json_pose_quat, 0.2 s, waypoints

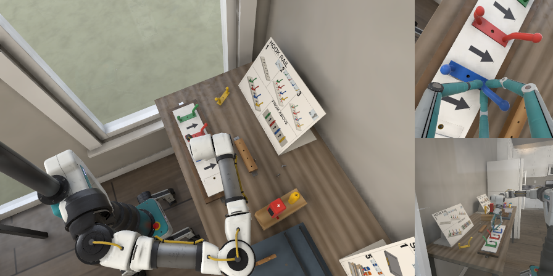R 512 -10 55, 19 27 -94, 97 -16 15, 7, tips 0 -9 198, 8 6 198, -10 6 199. Base. Camera 350 -448 1176, 15 40 -90, 85 -51 -9
{"arm": {"position": [0.512, -0.010, 0.055], "rotation": [0.040, -0.745, -0.645, -0.165], "gripper": 0.007, "thumb": [0.000, -0.009, 0.198], "index": [0.008, 0.006, 0.198], "middle": [-0.010, 0.006, 0.199]}, "base": [0.000, 0.000, 0.000]}

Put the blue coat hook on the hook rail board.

{"arm": {"position": [0.512, -0.012, 0.052], "rotation": [0.049, -0.747, -0.645, -0.153], "gripper": 0.000, "thumb": [0.000, 0.001, 0.195], "index": [-0.008, -0.001, 0.192], "middle": [0.007, -0.005, 0.191]}}
